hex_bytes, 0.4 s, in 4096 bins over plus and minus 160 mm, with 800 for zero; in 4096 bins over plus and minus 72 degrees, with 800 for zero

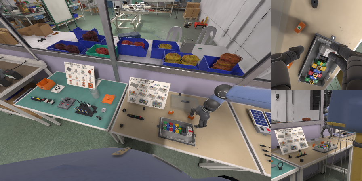R 506 771 309, 1 100 -4, 11 -4 -99, 74, tips 0 -49 177, 15 48 178, -15 47 178. Base. Camera 904, 0 77 64, 100 1 0

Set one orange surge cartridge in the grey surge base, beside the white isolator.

A1756894B8377F94DB93580082F7FA8007D280D8007E1801800800800
